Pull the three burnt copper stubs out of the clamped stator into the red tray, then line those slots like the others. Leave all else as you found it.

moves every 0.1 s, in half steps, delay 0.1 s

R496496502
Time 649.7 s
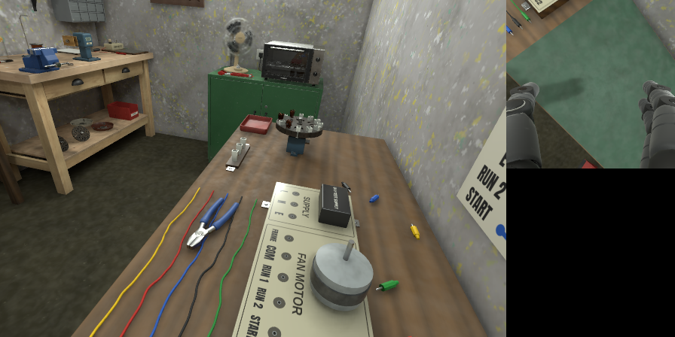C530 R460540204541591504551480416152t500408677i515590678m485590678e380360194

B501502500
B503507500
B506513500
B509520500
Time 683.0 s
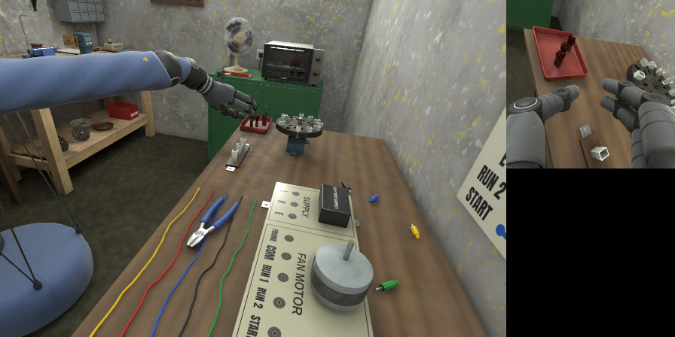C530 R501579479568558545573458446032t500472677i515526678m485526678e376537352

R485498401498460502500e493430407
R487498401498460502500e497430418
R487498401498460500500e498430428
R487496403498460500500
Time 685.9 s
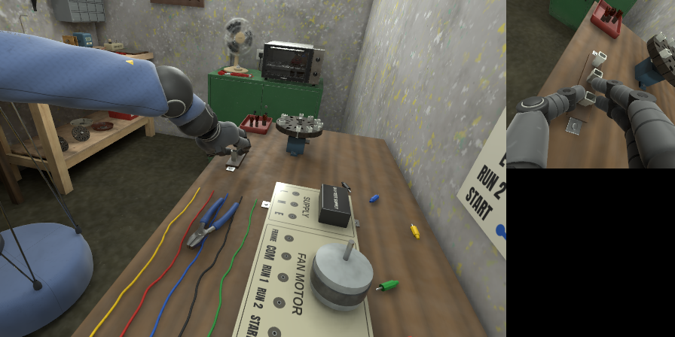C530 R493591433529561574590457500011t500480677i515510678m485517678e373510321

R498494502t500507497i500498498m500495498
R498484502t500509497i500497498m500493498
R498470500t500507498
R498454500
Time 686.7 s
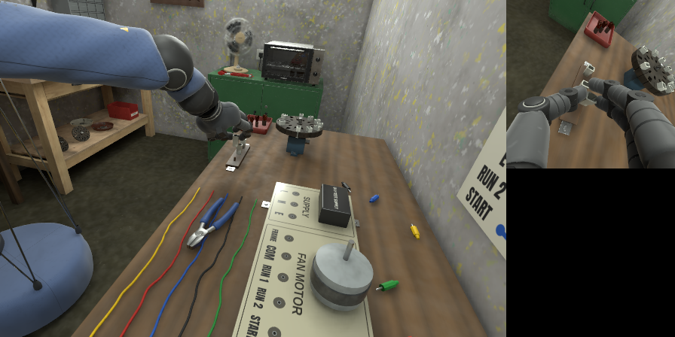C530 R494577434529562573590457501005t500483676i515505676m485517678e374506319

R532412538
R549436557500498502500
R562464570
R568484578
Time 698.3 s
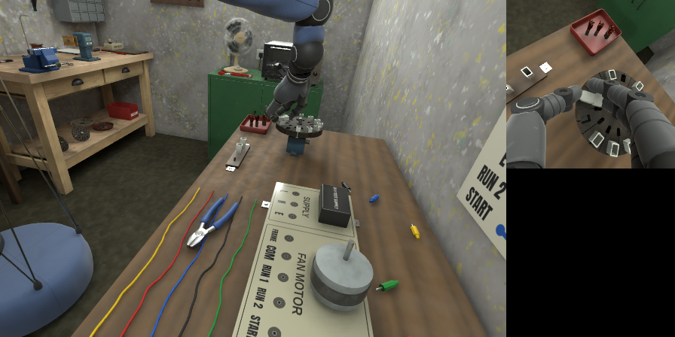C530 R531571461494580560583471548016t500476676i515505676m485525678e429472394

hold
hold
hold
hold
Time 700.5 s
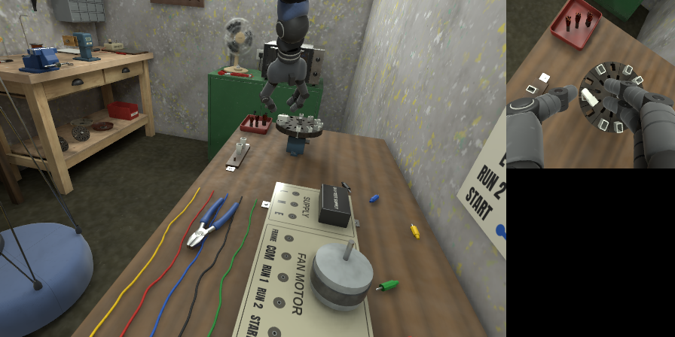C530 R530563461509588546597482516039t500469676i515530678m485531678e425474375

R502492506486536505500
R502494506486536505500
R502496506486538505500
R502498508486538507500
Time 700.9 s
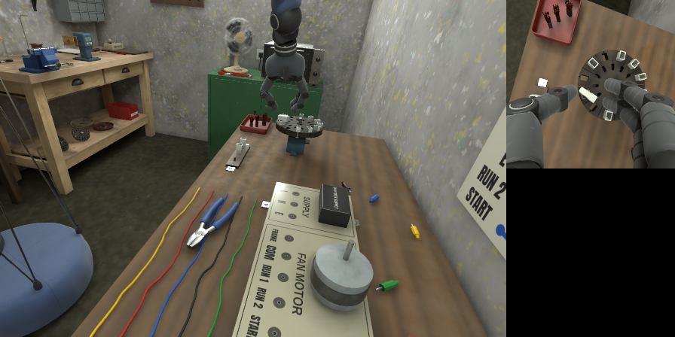C530 R532562461516593534599486492040t500468676i515530678m485530678e425473377

R504498508486536507500
R504496508484536505500
R504498506484536505500
R502498506484536505500
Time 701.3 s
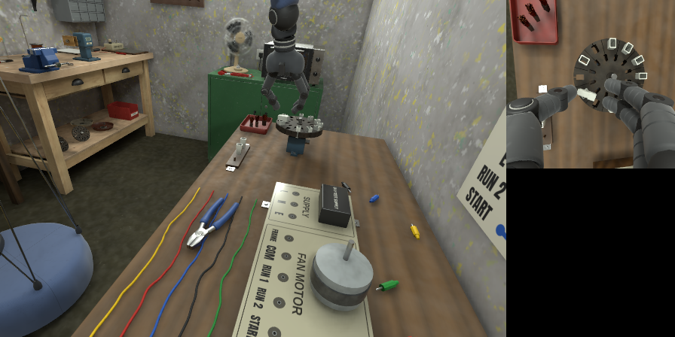C530 R533563462519596520594489467040t500468676i515530678m485530678e427472385

R502500506484536505500
R500502506484536507500
R500502506484536507500
R500502506484536505500
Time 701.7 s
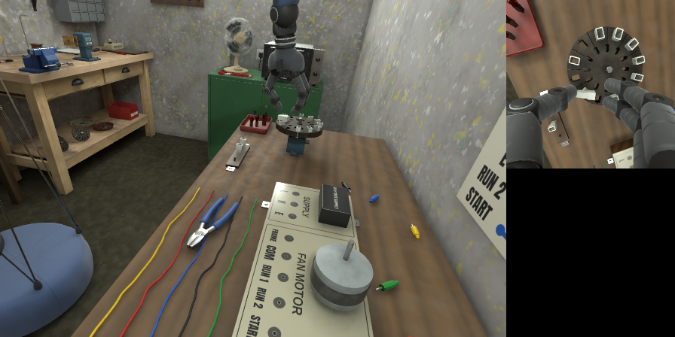C530 R534564463517598505582488444040t500468676i515530678m485530678e430471398

R498506506486534505500
R496504504490522503500
hold
hold
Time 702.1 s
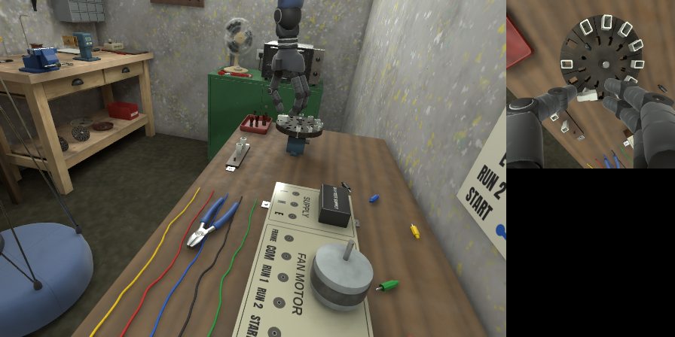C530 R535565463513599493568486429040t500468676i515530678m485530678e431468414

hold
R494490502500492500500t500503500i500496500m500497500
R496484502500484500500t500504500i500495500m500496500
R496480500500474500500i500495500m500496500
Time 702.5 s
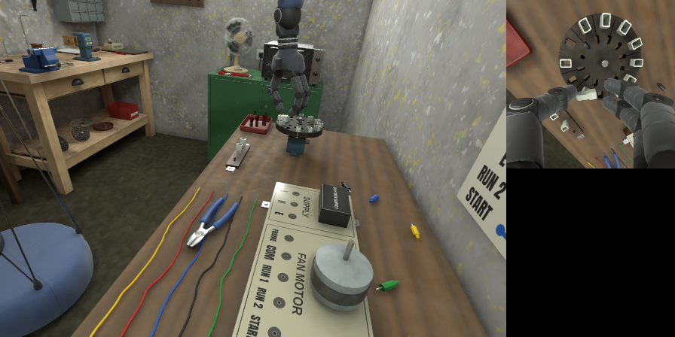C530 R535565463513599492570485430039t500468676i515530678m485530678e432468414

R496480498498466502500t500504500m500496500
R496486494498462502500t500502500m500499500e502484500
R496490494500462502500t500502500m500499500
R497494490500462502500i500498500m500499500
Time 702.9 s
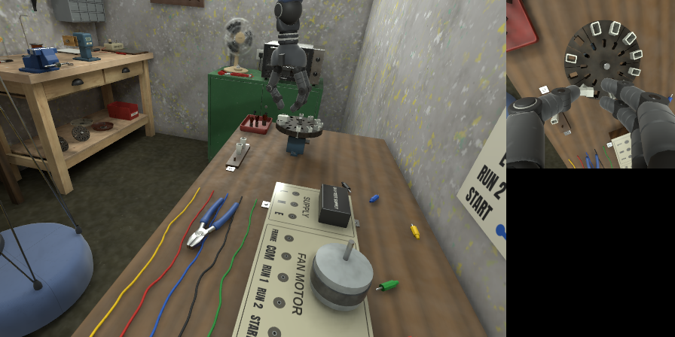C530 R535562463514599494584485447030t500473676i515525678m485525678e432466410

R496494492500462502500t500504499i500496499m500497499
R496496492500462502500t500501500i500499500m500499500
R496496492500462502500t500500501i500501500
R496496492500462502500m500501501
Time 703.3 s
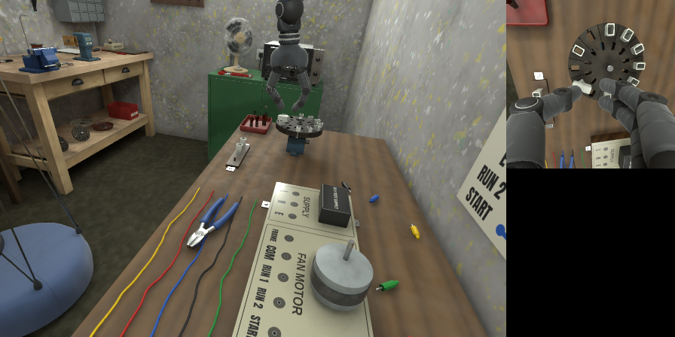C530 R535562461513599498595487472025t500475676i515522678m485524677e432464406

R496498492500464502500
R497500490500464502500
R496502492500462502500
R496502494498462502500
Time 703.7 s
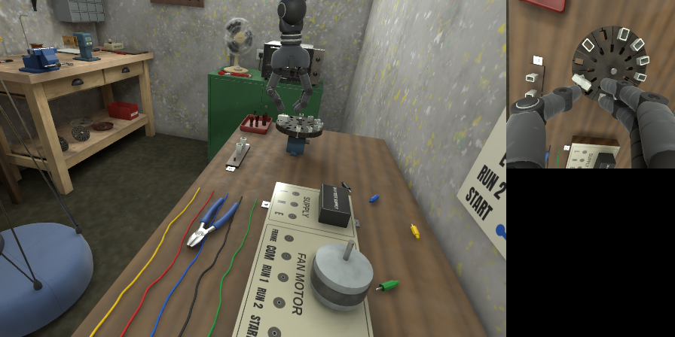C530 R535562459512599501599488499028t500474677i515524678m485525678e432464404

R496504496498462502500
R496508496500464500500
R496510498500464500500
R496510498500468502500
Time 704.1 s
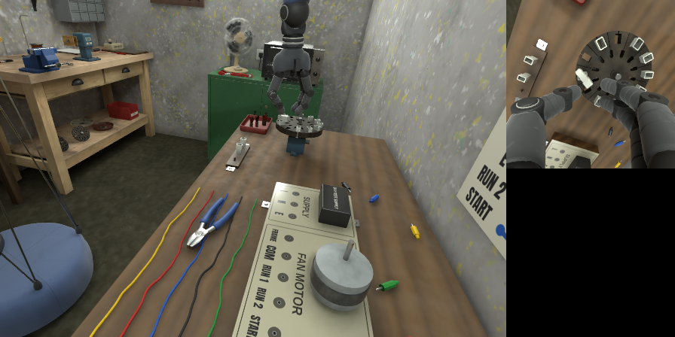C530 R535564457510599503596490527028t500474677i515524678m485525678e432463404

R496508502500476502500
R496508502500488500500
R494508502
R494504500
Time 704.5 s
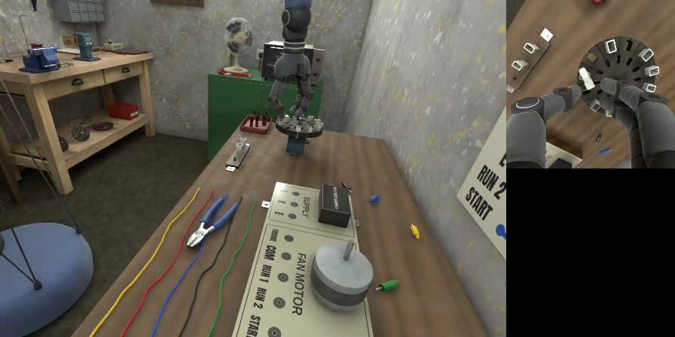C530 R535567457508600505590491543028t500474677i515524678m485525678e432464406

R494500502500500500500
R496496502
hold
Rt500505500i500496500m500496500
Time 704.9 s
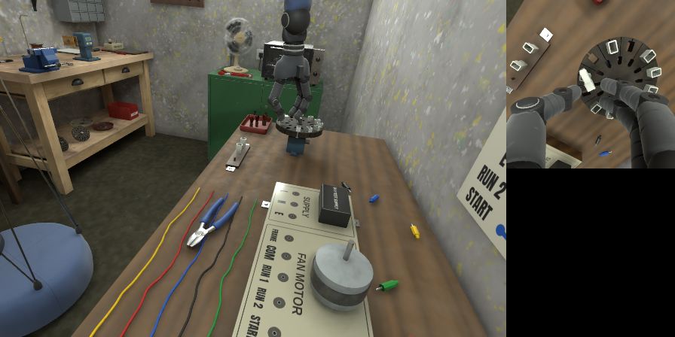C530 R535568457508600505590491543028t500474677i515524678m485525678e432464407

R494504500t500506500i500495500m500495500
R494510500t500506500m500495500
R494510500t500506500i500495500m500495500
R494504502t500506500i500495500m500495500
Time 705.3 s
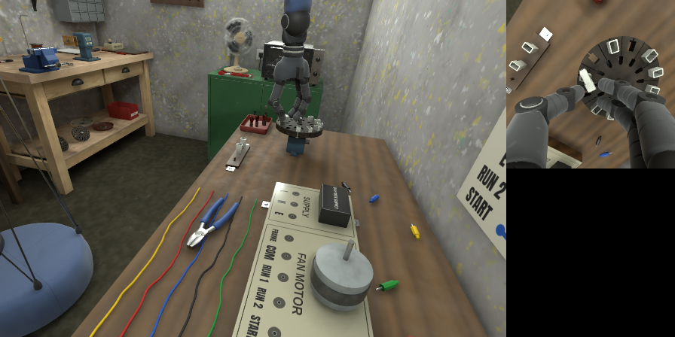C530 R535569457508600505590491543018t500480677i515520678m485521678e432465407

Rt500506500i500495500m500495500
Rt500506500i500495500m500495500
R496496500t500501500i500499500m500495500
Rm500495500
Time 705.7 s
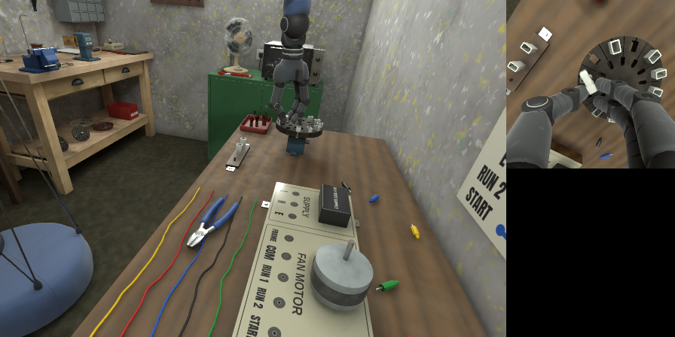C530 R535570457508600505590491543007t500486677i515516678m485515678e432466407

Ri500500499m500494500
R496496502t500502499i500498499m500498499
Rt500505498i500496499m500499499
Rt500508497i500494498m500498498
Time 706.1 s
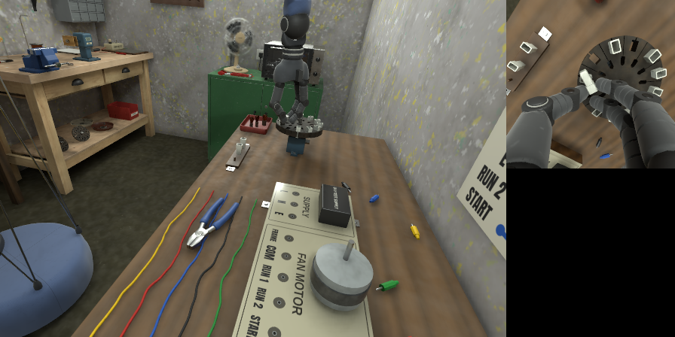C530 R535570457508600505590491543005t500486677i515516678m485509678e432466407

Rt500509496i500492497m500496498
Rt500508497
R494492502
R494488502t500506498
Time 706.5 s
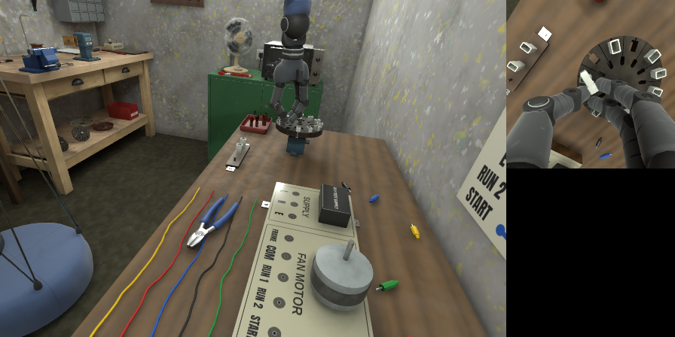C530 R535570457508600505590491543000t500488676i515516678m485506676e432466407

R496484500i500491497
R496482500498500500500
R494482502
R494486504
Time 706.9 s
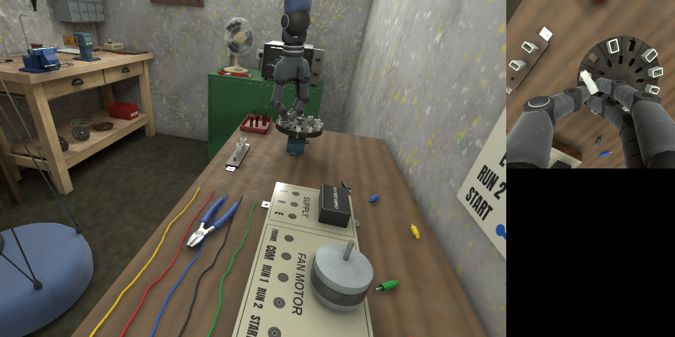C530 R535568457508600505590491543000t500488676i515516678m485506676e432464407

R494490500
hold
hold
hold
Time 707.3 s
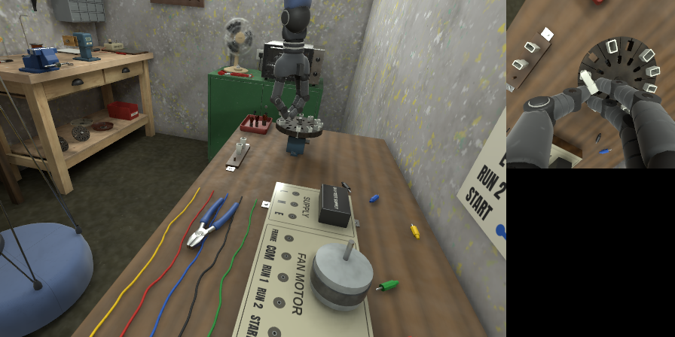C530 R535566457508600504590491543000t500488676i515516678m485506676e432464406

hold
hold
R496496502
R498496502
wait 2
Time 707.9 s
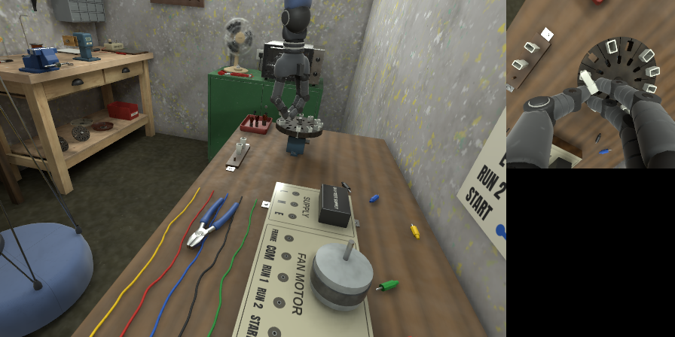C530 R535566457508600504590491543000t500488676i515516678m485506676e432464407

hold
R494490500500494492500
R494486500503490484500
R492486496503484476500e487506403
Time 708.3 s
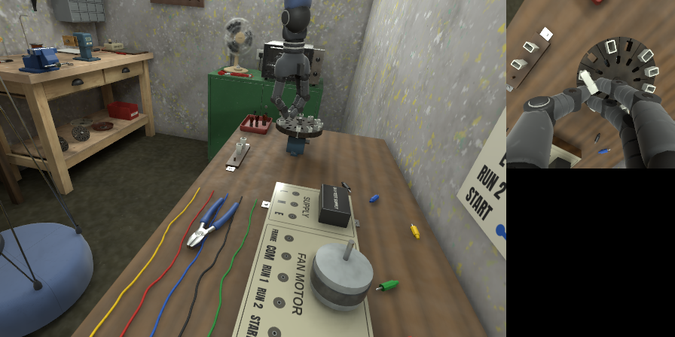C530 R536566457509599504589490545000t500488676i515516678m485506676e432464404

R492488496506480470500
R492490496506478468500
R494492498506478466500
R494492500506476466500
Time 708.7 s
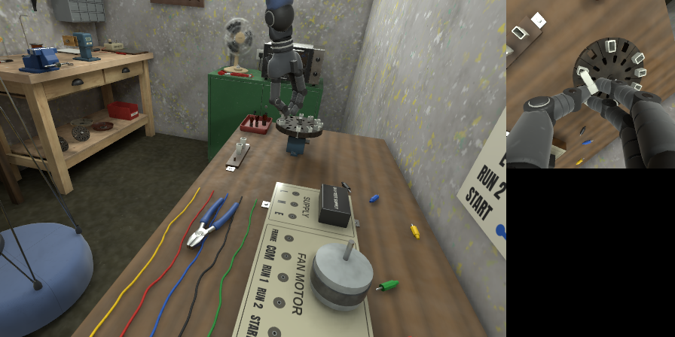C530 R535564456527596509579472555000t500489676i515516678m485505676e428465382

R494494496506476466500
R494494494506476466500
R492496492506478466500
R494494494506478466500
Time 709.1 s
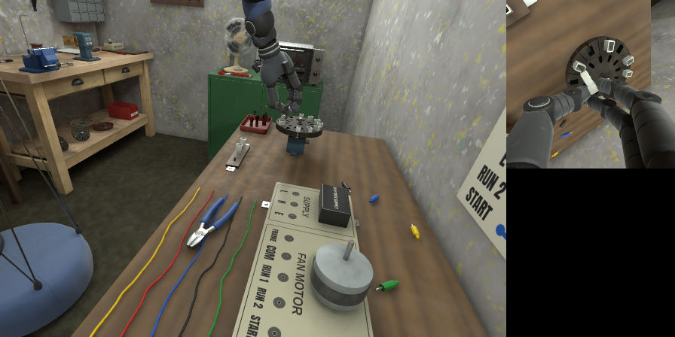C530 R535564456547587517560455566000t500489676i515516678m485505676e421468363

R494496494506476466500
R496498494506476464500e463516436
R496500492506476464500
R496498492506476464500
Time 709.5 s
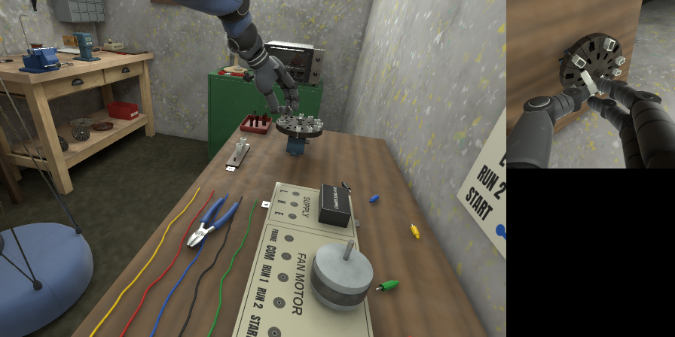C530 R535563455562574528536442573000t500489676i515516678m485505676e414471348

R494500492506476466500
R496500492506476466500
R496500492506478464500
R499500490506478464500
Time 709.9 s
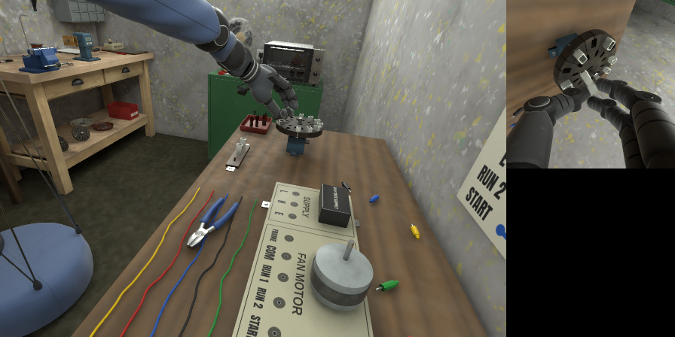C530 R535563454571558541510434575000t500489676i515516678m485505676e407474339

R496500492506476464500
R498502492506476464500e486528495
R498502492506476464500
R498502492506478464500
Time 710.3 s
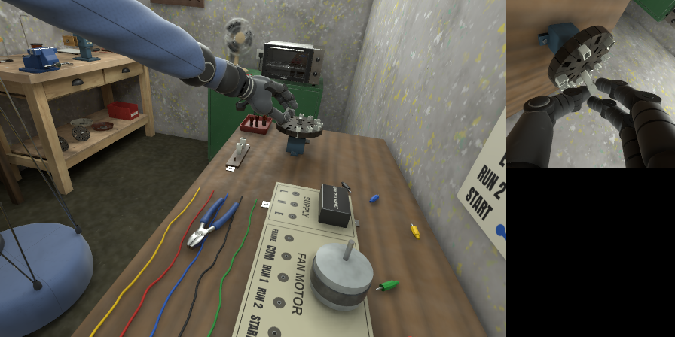C530 R535563452574539555482433572000t500489676i515516678m485505676e403479335

R498504492504478464500
R498504494504478464500
R498502494506476464500
R498506494506476466500
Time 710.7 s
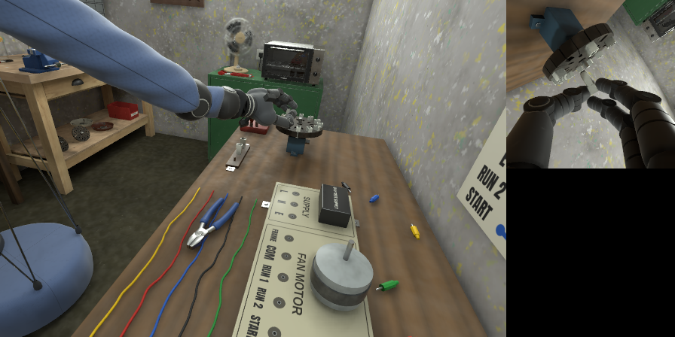C530 R535564451571520567455439565000t500489676i515516678m485505676e402486336

R500508494504478468500
R498514498503486478500
R496522498503494488500
R498514500
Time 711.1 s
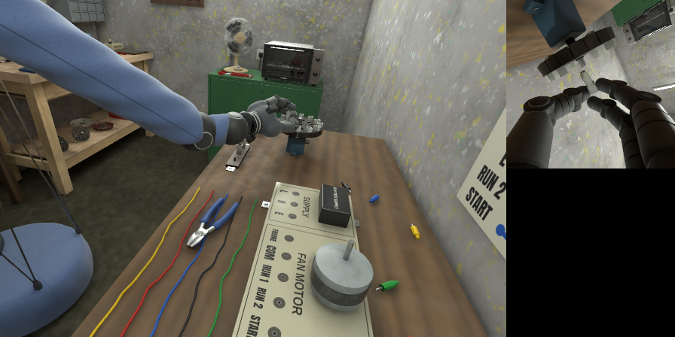C530 R535566450563505578435449556000t500489676i515516678m485505676e402494342

hold
hold
hold
hold
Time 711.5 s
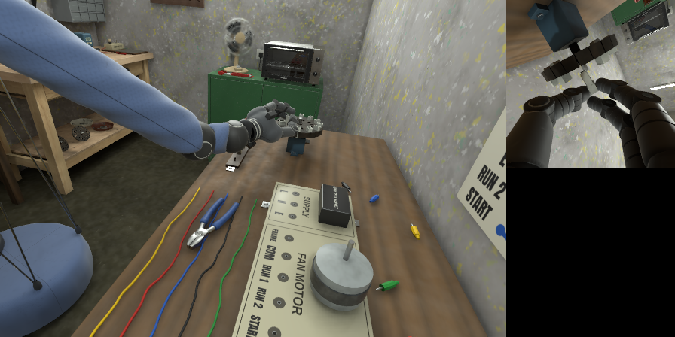C530 R535568450562503578433450555000t500489676i515516678m485505676e402497344

hold
R500496502
Rt500505498i500490496
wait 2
R498496502500498504500
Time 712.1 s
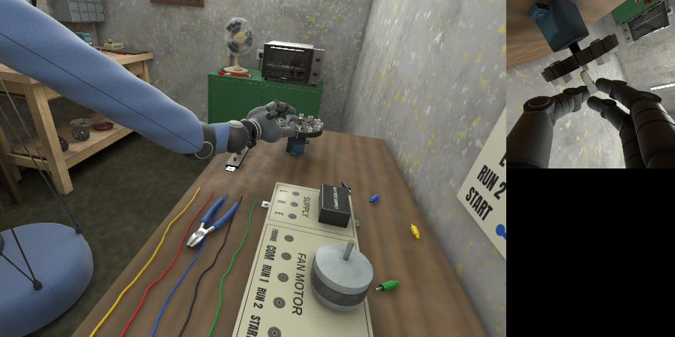C530 R535568450562503578433449555000t500488676i515516678m485505676e402497345

R502498504502492508500
R502498504501490510500
R500504504e511504519
R498504502
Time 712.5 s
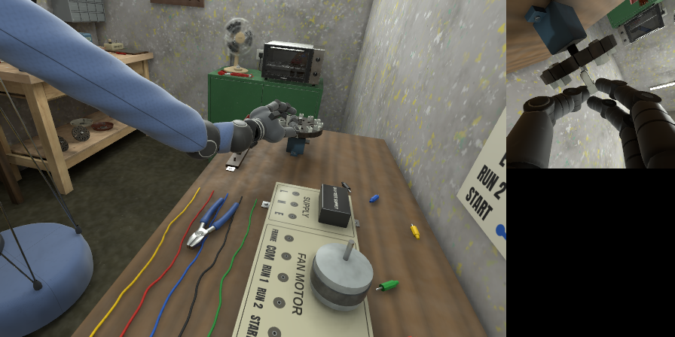C530 R536569451559505581434446552000t500488676i515516678m485505676e403497346

R498502502
R498502500
R496506500
R496508500
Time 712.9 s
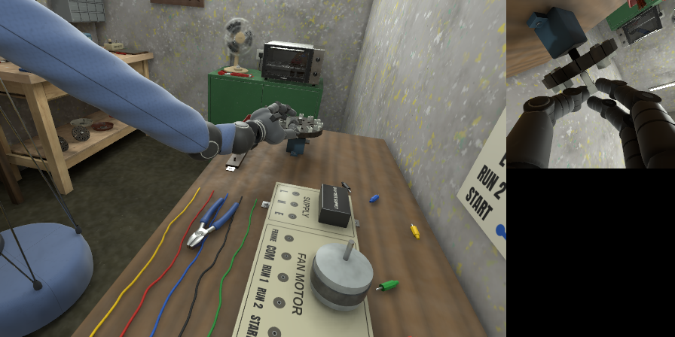C530 R536570451558505581434445551000t500488676i515516678m485505676e404497347

R498506500
R498504502
hold
hold
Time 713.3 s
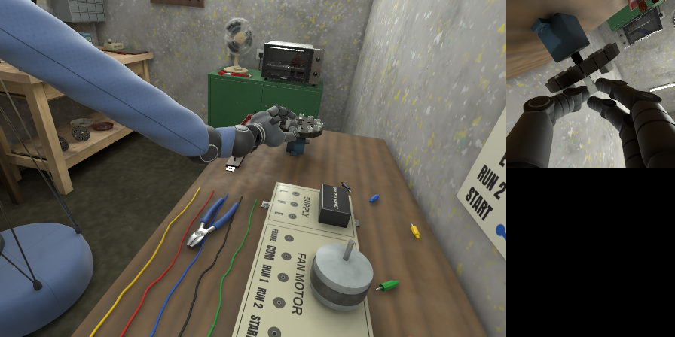C530 R536572451558506581434445551000t500488676i515516678m485505676e403498348

hold
Rt500503499i500495498
Rt500501500i500499500
Rt500498500i500501500m500502500
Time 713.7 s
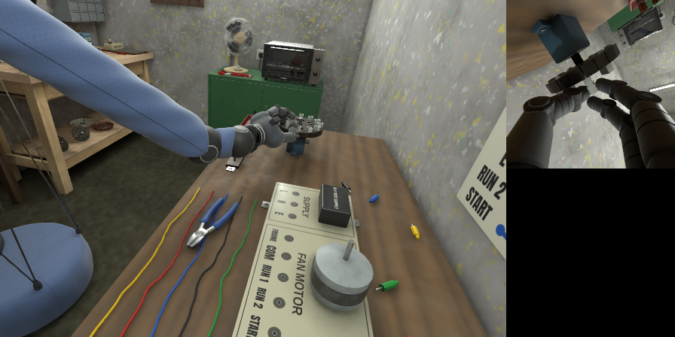C530 R536573451558506581434445551000t500488677i515516678m485505676e403498348

Rt500497500i500503500m500503500
Rt500496499i500504499m500505500
Rt500492500i500506500m500509501
Rt500491501m500509502
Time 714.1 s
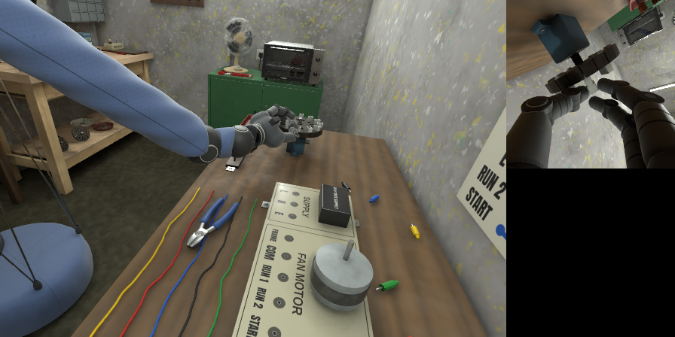C530 R536573451558506581434445551005t500487676i515520678m485509676e403498348

Rt500490501i500501500m500508502
Rt500490502i500497500
Rt500489503i500496500
R500496500t500489503
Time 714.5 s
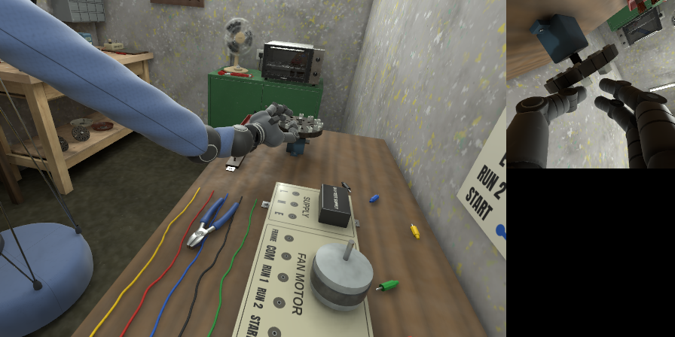C530 R536572451558505581434445551013t500484674i515521678m485518678e403498348

Rt500488503
R500494500t500488504
R500492500t500488504
R500484500m500501500
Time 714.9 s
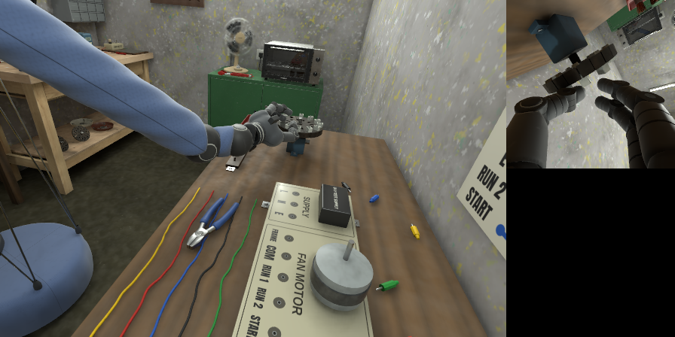C530 R535572451558506581434445551015t500481675i515519678m485518678e403498347

R502470498t500489503
R498456498502502502500t500491503
R486450497503502510500
R472454498507504520500t500505499
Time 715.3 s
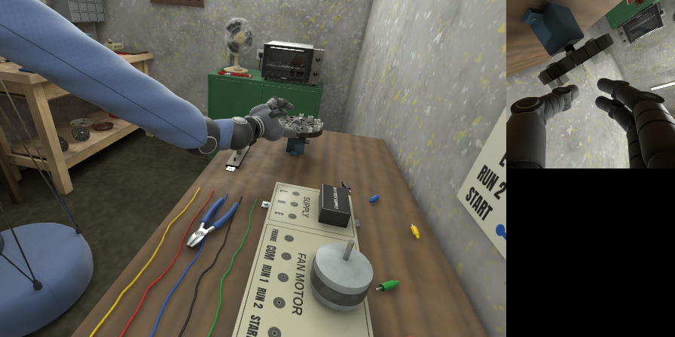C530 R535567451559506580436443552026t500471679i515519678m485519678e403495344

R466466494508508529500t500508498
R462482496510510535500t500508498e488470463
R464488498510510537500
R466492498510508537500
